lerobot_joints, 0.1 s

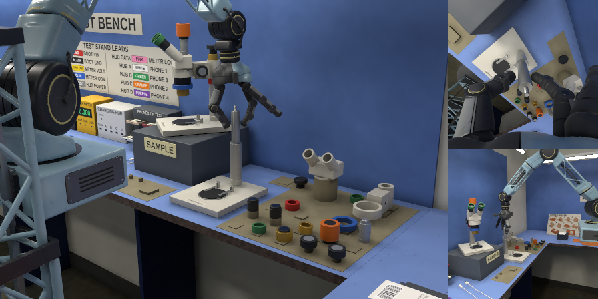R joints -18 37 -21 100 14 43 35, 752 20 224, 6 -5 -100, 73 -68 7, 31, tips 0 -28 175, 30 124 158, 0 26 178, -30 125 157. Torso joints 625. Base. Camera -526 -855 599, 78 56 -29, 58 -82 -2
{"j1.pos": -18.1, "j2.pos": 36.6, "j3.pos": -20.8, "j4.pos": 100.2, "j5.pos": 14.1, "j6.pos": 42.7, "j7.pos": 34.5, "grip.pos": 20, "thumb_x.pos": 0.0, "thumb_y.pos": -27.8, "thumb_z.pos": 175.5, "index_x.pos": 30.3, "index_y.pos": 123.6, "index_z.pos": 157.9, "middle_x.pos": 0.0, "middle_y.pos": 26.0, "middle_z.pos": 178.4, "ring_x.pos": -30.3, "ring_y.pos": 124.6, "ring_z.pos": 157.1, "t1.pos": 624.6, "forward.pos": 0.0, "left.pos": 0.0, "turn_left.pos": 0.0}

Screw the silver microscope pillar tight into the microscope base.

{"j1.pos": -11.9, "j2.pos": 35.3, "j3.pos": -13.2, "j4.pos": 100.8, "j5.pos": 9.8, "j6.pos": 41.0, "j7.pos": 12.8, "grip.pos": 20, "thumb_x.pos": 0.0, "thumb_y.pos": -27.8, "thumb_z.pos": 176.4, "index_x.pos": 30.3, "index_y.pos": 124.8, "index_z.pos": 157.5, "middle_x.pos": 0.0, "middle_y.pos": 25.9, "middle_z.pos": 178.4, "ring_x.pos": -30.3, "ring_y.pos": 123.5, "ring_z.pos": 157.3, "t1.pos": 624.6, "forward.pos": 0.0, "left.pos": 0.0, "turn_left.pos": 0.0}
